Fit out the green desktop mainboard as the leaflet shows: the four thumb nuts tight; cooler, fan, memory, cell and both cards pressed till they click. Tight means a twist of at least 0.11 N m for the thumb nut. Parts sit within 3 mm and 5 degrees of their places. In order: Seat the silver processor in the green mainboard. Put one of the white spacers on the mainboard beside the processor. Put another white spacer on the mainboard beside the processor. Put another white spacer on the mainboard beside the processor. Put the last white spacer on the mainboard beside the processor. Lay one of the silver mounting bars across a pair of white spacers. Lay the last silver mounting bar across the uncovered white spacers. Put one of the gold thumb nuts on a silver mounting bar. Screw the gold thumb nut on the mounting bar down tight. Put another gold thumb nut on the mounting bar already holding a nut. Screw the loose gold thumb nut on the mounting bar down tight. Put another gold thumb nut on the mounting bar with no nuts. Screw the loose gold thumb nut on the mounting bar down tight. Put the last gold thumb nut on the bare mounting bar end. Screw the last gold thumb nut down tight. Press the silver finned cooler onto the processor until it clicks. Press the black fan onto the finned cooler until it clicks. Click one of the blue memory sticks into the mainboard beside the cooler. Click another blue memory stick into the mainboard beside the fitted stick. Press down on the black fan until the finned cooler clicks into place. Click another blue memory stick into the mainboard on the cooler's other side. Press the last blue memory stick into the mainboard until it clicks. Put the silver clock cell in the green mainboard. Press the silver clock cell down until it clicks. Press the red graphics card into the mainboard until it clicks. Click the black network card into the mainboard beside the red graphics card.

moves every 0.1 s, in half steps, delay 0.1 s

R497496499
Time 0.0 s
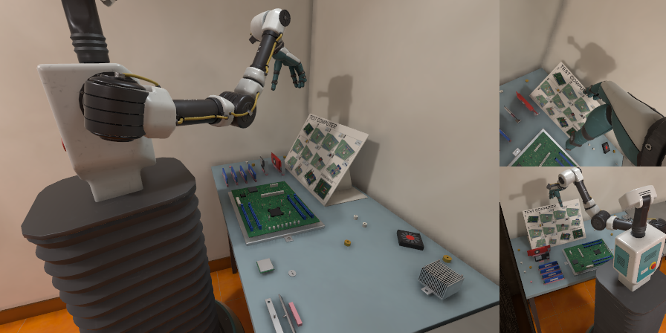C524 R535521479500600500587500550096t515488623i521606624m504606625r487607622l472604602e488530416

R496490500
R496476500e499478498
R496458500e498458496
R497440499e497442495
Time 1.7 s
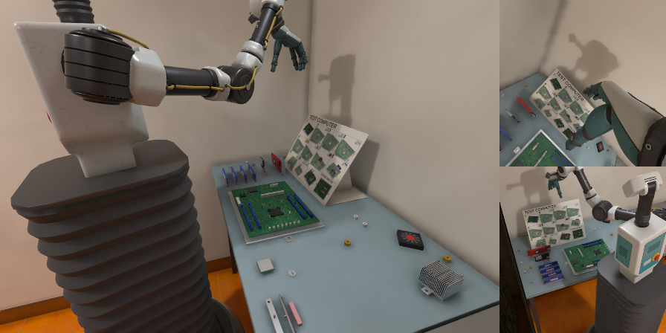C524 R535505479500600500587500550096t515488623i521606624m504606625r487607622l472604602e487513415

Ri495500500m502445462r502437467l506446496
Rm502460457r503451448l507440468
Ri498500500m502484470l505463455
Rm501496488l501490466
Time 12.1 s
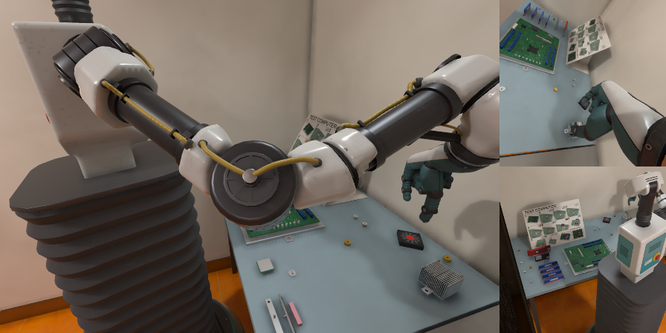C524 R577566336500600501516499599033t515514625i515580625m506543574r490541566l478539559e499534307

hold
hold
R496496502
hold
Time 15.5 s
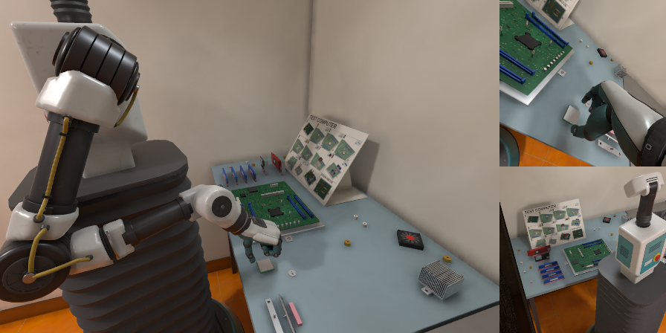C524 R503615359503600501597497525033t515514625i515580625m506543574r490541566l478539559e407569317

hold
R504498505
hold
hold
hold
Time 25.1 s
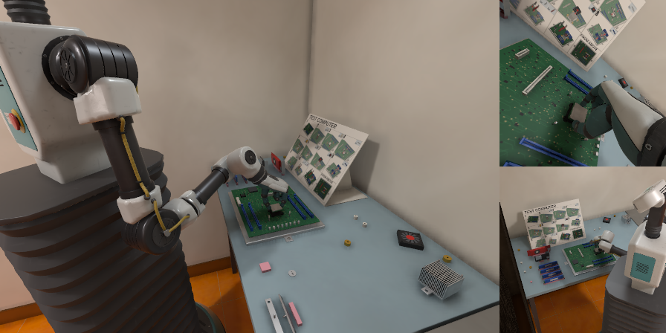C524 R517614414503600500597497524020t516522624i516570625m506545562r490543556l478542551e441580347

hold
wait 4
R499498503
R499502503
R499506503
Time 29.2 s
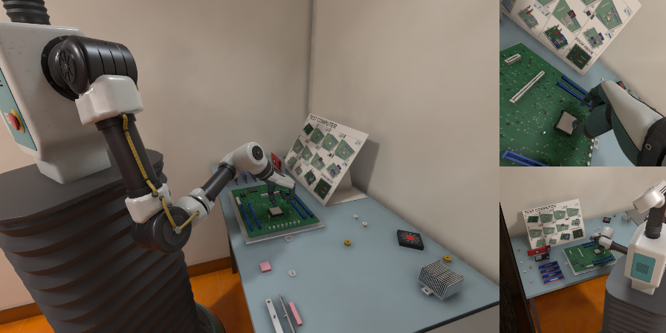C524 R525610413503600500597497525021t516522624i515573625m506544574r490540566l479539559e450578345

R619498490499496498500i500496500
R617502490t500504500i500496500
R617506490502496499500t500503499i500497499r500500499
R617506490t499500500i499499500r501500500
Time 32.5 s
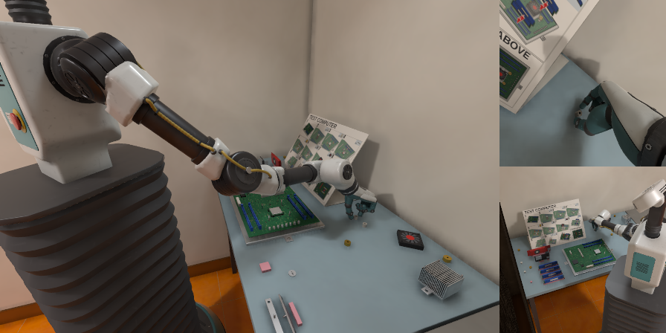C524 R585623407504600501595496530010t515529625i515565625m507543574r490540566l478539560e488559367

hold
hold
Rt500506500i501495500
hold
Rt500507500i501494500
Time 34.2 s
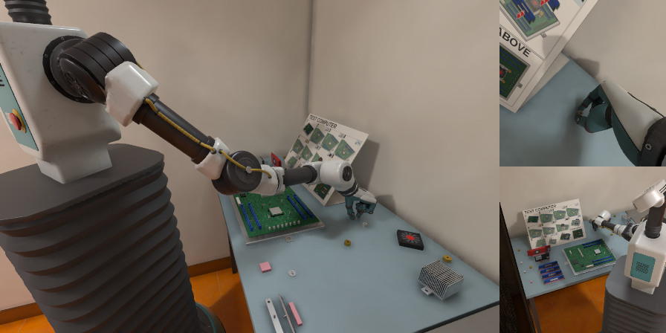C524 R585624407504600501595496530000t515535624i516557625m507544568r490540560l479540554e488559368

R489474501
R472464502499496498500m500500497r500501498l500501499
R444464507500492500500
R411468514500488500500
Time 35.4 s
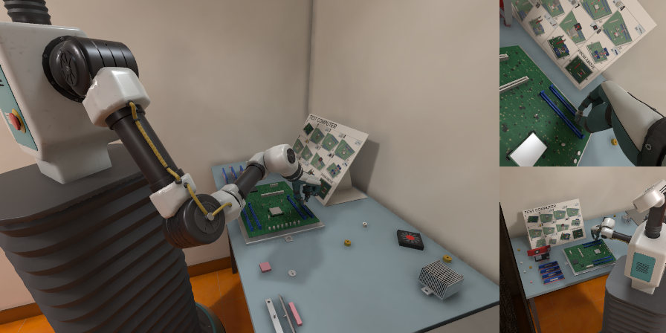C524 R539610415504600502585495553001t515535624i516557625m507545563r490543556l478541551e467570339

R380482522499482503500
R382484521499482503500
R392490521499484503500
R413502517500486500500
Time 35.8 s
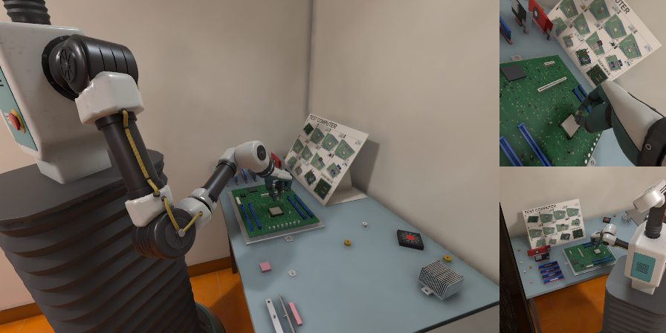C524 R516607419504600503578495562001t515535624i516557625m507545563r490543556l478541551e452576339

R442512512500490500500
R468516507500494500500
hold
R496502502
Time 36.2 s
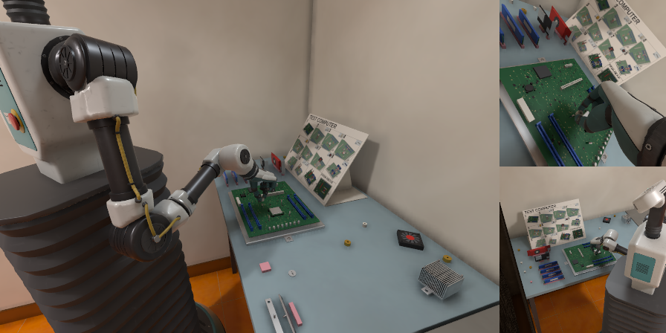C524 R506609421504600503574495567001t515535624i516557625m507545563r490543556l478541551e438579342

hold
hold
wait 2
R500498504
hold
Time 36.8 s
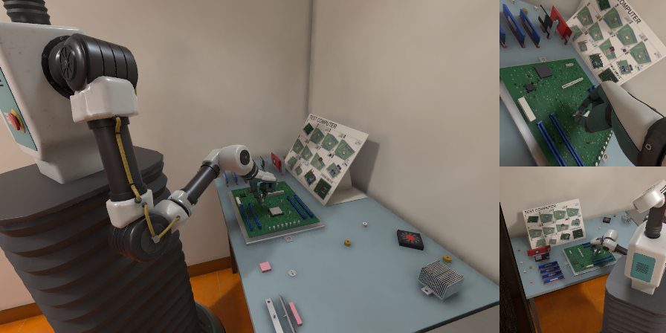C524 R505609421504600503574495567001t515535624i516557625m507545563r490543556l478541551e437579342

hold
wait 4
R498500501
R496504502
R496508502
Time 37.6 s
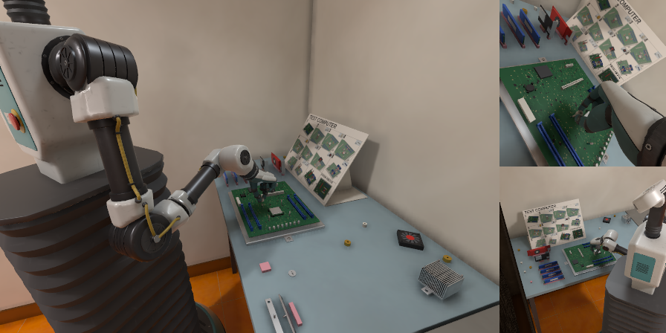C524 R506610421504600503574495567001t515535624i516557625m507545563r490543556l478541551e437579343

R496510502
R498510501
R498510501
R499508503
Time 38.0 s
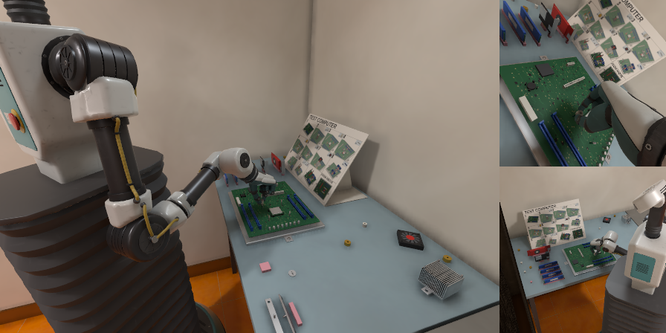C524 R505612421504600503574495567001t515535624i516557625m507545563r490543556l478541551e436580343

R499508503
R499510503
R498510501
R498510501
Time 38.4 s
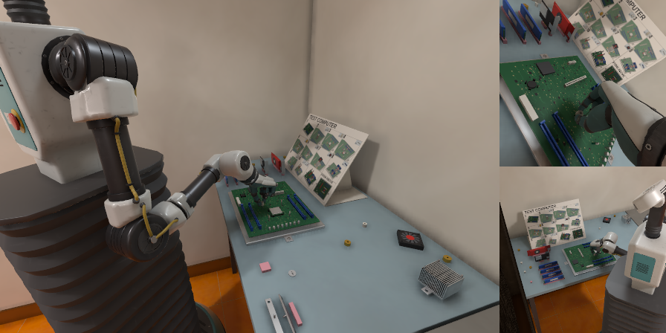C524 R505614421504600503574495567001t515535624i516557625m507545563r490543556l478541551e435580343

R498508501
R498510501
R498510501
R498510501
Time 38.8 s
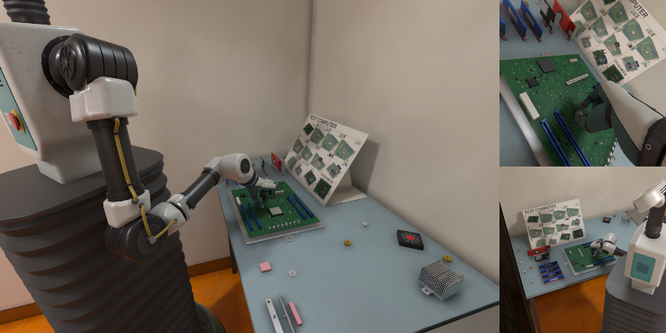C524 R505616421504600503574495567001t515535624i516558625m507545563r490543556l478541551e435580343

R499508503
R499506503
hold
hold
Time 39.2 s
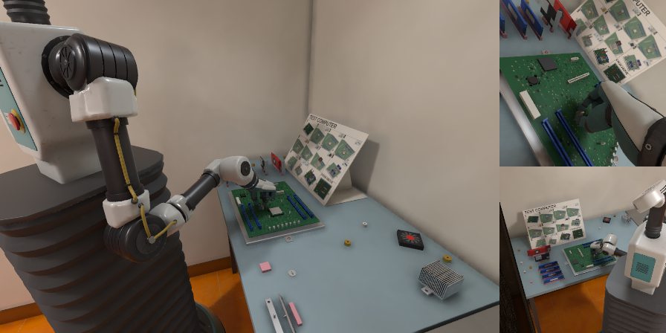C524 R505618421504600503574495567001t515535624i516558625m507545563r490543556l478541551e434580343

Rt502508498i501492497
Rt500502499i500497499
Rt500499500i500501500
Rt500497500i500503500
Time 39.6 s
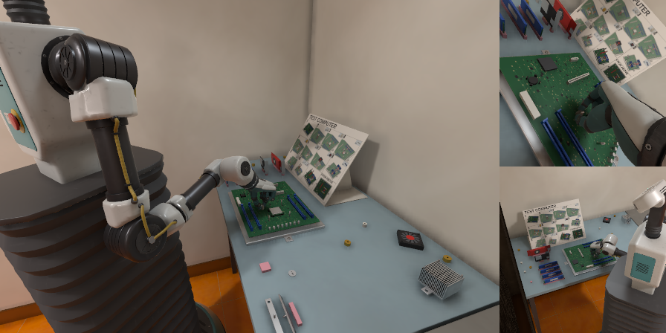C524 R505618421504600503574495567002t515535624i516558625m507545563r490543556l478541551e434580343

Rt500495500i500504500
hold
hold
Rt500496501
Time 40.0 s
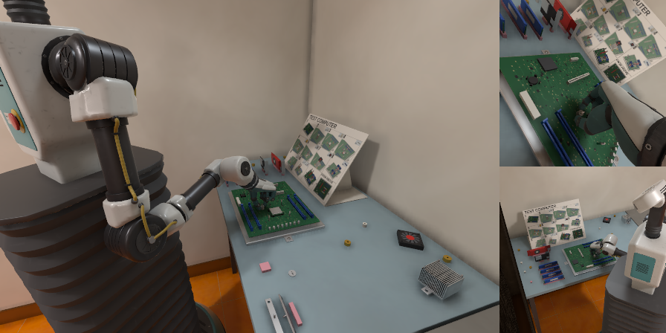C524 R505618421504600503574495567007t515532624i516563626m507545563r490543556l478541551e434580343

Rt500496501
hold
Rt500496501
Rt500495501
R498496501
R500482500
R506464499t500495501i499502500m500500502r500499502l500499501
R528450493499506498500t500499500m500501504r500496503l501497503
R556450487500510500500t500501500m500499507r500499505l501498505
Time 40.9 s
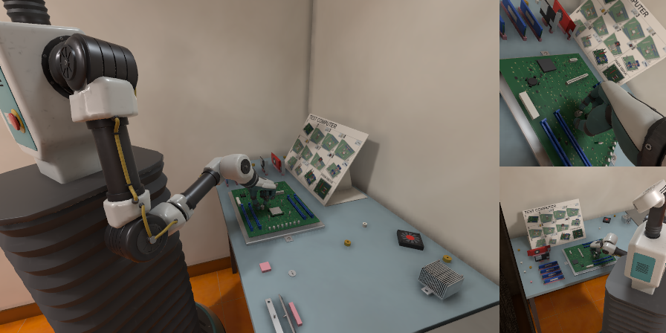C524 R506615421504600503574495567012t515527625i516563626m507545564r490543556l478541551e436580342

R583466478500514500500t500502500m500499504r500499503
R602482473500514500500m499498505r500501505l500500502
R610494470500516500500m499499504l500501503
R611496469500516500500
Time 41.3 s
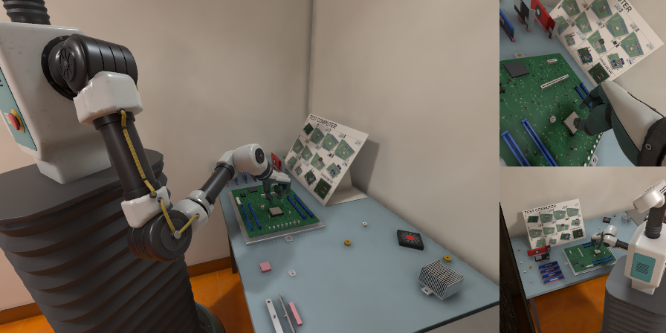C524 R520609417504600502579496561012t515528625i515565626m507544570r490541561l479539556e453575336

R610500470500516500500m500500502r500500502l500500502
R608502471499516498500m500501502l500500501
R610504470499516498500l500500501
R610504470499516498500r500499501l501500501
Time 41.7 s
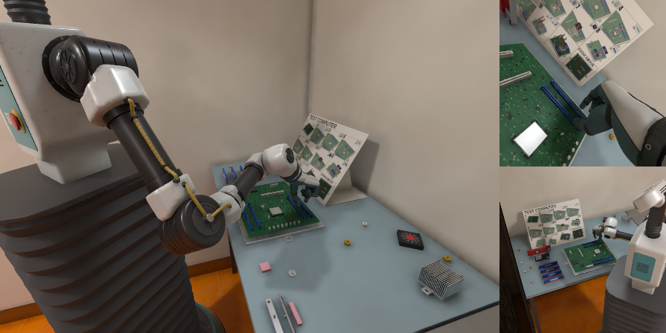C524 R542609410503600502586496552011t515528625i515565626m506543573r490541565l478539558e470567333

R610504470502516499500
R607504469502516499500
R609504468499516498500
R605504470499516498500
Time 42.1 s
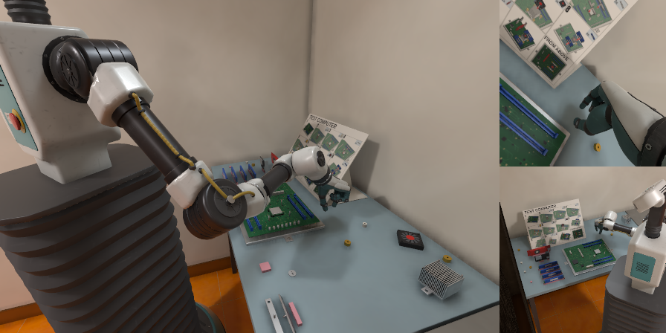C524 R564611404503600502591496542011t515528625i515565626m506544574r490540566l479539559e480562338

R598504473499514498500
R586508476499512498500
R557516486499508498500
R530524492
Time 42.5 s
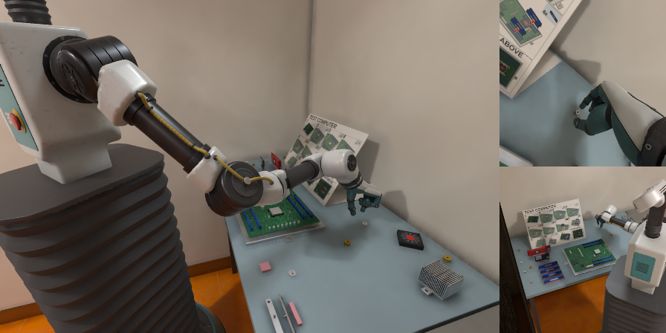C524 R584612398503600502594496533011t515528625i515565626m506544574r490540566l479539559e488558350

R508518498499502498500
hold
hold
hold
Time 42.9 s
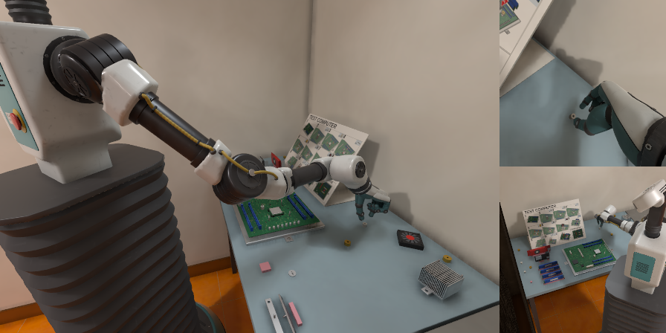C524 R588616397504600501595496531011t515528625i515565626m506544574r490540566l479539559e490557356

hold
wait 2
R496496497
hold
hold
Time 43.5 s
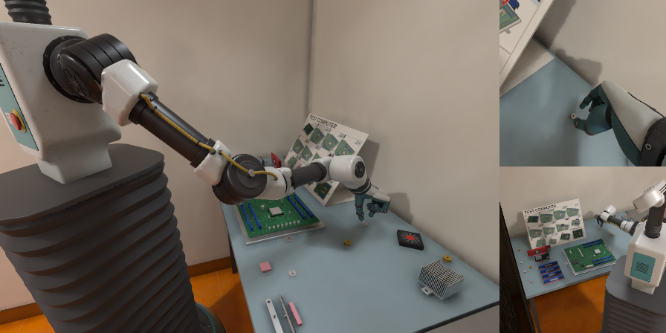C524 R588616397504600501595496531011t515528625i515565626m506544574r490540566l479539559e490557356

hold
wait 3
R496510500
R496524500
R494532501
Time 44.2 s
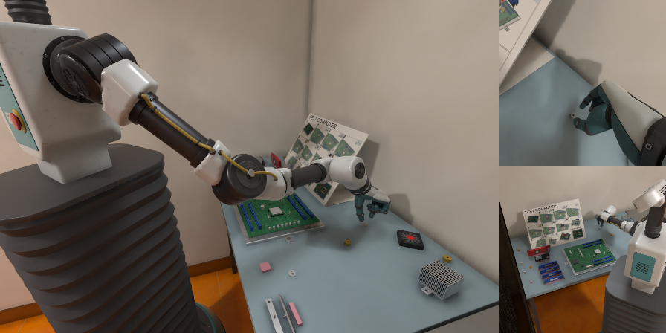C524 R588618396504600501595496531011t515528625i515565626m506544574r490540566l479539559e490557356

R496524502
R496518502
R498512501
hold
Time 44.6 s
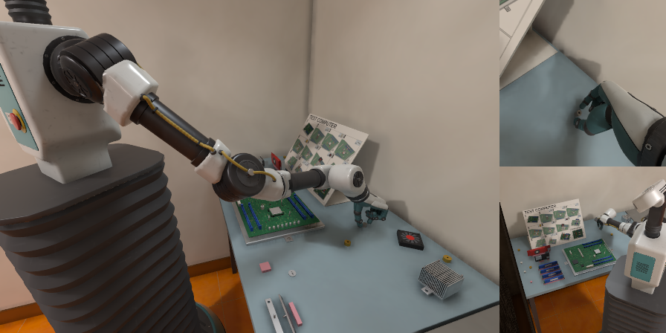C524 R588623397504600501595496531011t515528625i515565626m506544574r490540566l479539559e489558360

hold
Rt500501499
Rt500507499i501494500
hold
Rt500505500i501494500
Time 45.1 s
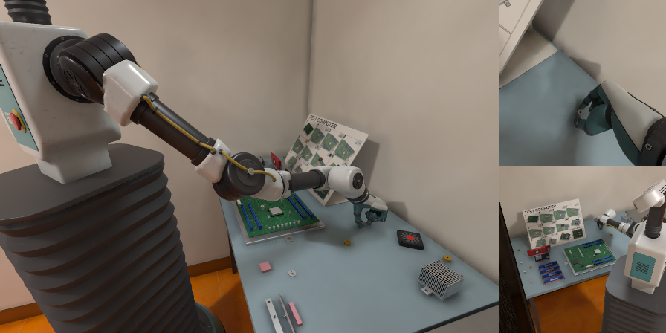C524 R588624397504600501595496531006t515532624i515562626m506544574r490540566l479539559e489558361

Rt500504500i500494500
Rt500499500i500498499
Rt501504499i501494498m500500499r500500499
Rt501509497i501491496m500500497r500500497l500500497
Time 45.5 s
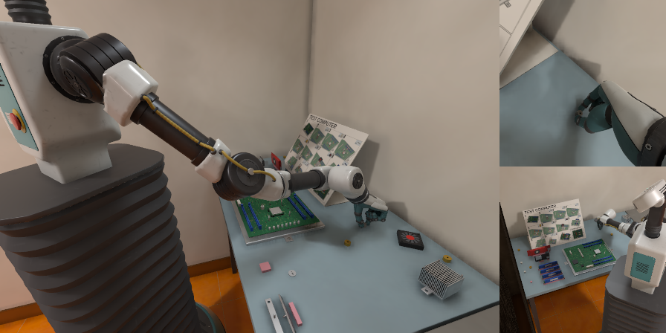C524 R588624397504600501595496531003t515533625i516558626m506544574r490540566l479539559e489558361

Rt501511496i501491497
Rt501511496m500500497r500500497
Rm500500497r500500497l501501498
Rt502510497i502491497m500500497l501501498
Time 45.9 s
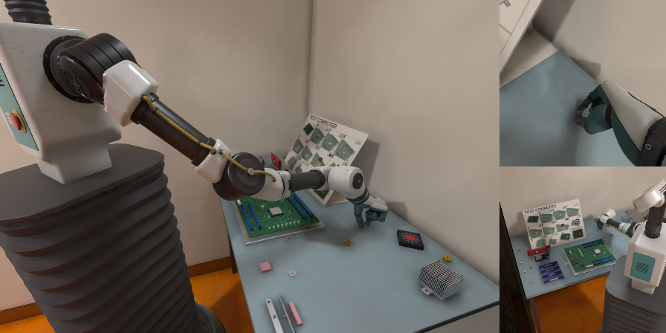C524 R588624397504600501595496531001t514535624i516557625m506544571r490540562l479540556e489558361

Rt502509498i502490497m500500497r500500497l501501498
Rm500500497l500500498
R496494500m500500497r500501497l500500498
R493482499
